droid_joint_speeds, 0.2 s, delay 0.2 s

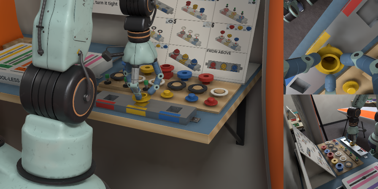R joints -18 3 130 -5 37 -4, 308 106 908, 0 0 -100, 90 45 0, 34, tips 0 -26 145, 22 12 145, -22 12 145. Torso joints 212. Camera -546 -739 1431, 65 64 -41, 69 -72 -4

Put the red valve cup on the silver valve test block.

[-0.05, 0.34, -0.64, 0.01, 0.30, 0.02, 0.44, 0.000, 0.000, 0.000, 0.000, 0.000, 0.000, 0.000, 0.000, 0.000, 0.000]
